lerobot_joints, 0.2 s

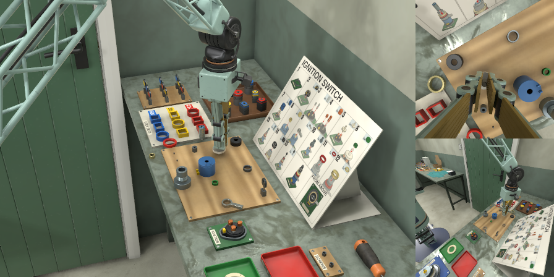R joints -40 56 78 0 45 76, 745 597 50, 0 0 -100, -59 -81 0, 10. Torso joints 162. Base. Camera 348 -676 938, 23 80 -55, 96 -28 -2
{"j1.pos": -39.9, "j2.pos": 56.1, "j3.pos": 78.5, "j4.pos": -0.2, "j5.pos": 45.3, "j6.pos": 76.1, "grip.pos": 6, "t1.pos": 162.1, "forward.pos": 0.0, "left.pos": 0.0, "turn_left.pos": 0.0}

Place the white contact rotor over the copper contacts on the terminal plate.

{"j1.pos": -39.9, "j2.pos": 55.8, "j3.pos": 78.5, "j4.pos": -0.2, "j5.pos": 45.6, "j6.pos": 76.1, "grip.pos": 5, "t1.pos": 162.1, "forward.pos": -0.1, "left.pos": 0.0, "turn_left.pos": 0.0}
